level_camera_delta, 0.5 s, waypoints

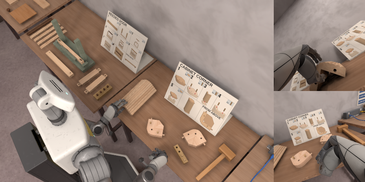R -33 1471 494, -21 64 74, 96 0 27, 0, tips 22 48 87, 19 49 134, 7 47 80, -11 44 72. L -240 1509 815, 61 45 65, -31 89 -33, 49, tips 13 -19 134, 26 -84 135, 7 -83 135, -11 -44 72. Camera 1572, -9 85 52, 99 10 0

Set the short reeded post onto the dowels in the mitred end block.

R500500500t500500500i500502501m500499501r500499500 L513500514500500500501t499501500i500500500m500500500r500500500
